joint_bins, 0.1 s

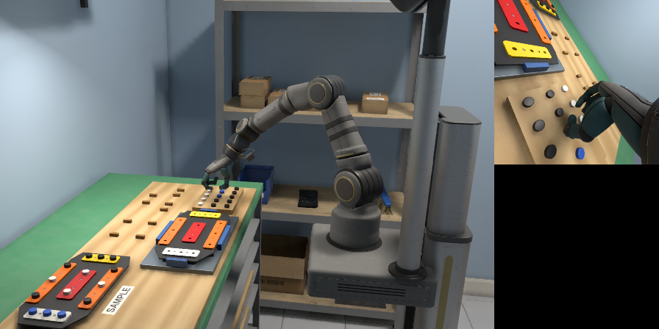R joints 43 21 10 104 43 41 -85, 484 -173 61, 0 0 -100, 93 37 0, 9, tips 14 24 91, 15 55 91, 5 37 63. Torso joints 496. Base. Camera 155 1283 608, 15 -94 -30, -99 -16 1

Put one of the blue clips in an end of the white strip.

131 136 129 117 124 141 117 30 128 128 128 128 128 128 128 128 128 128 128 128 128
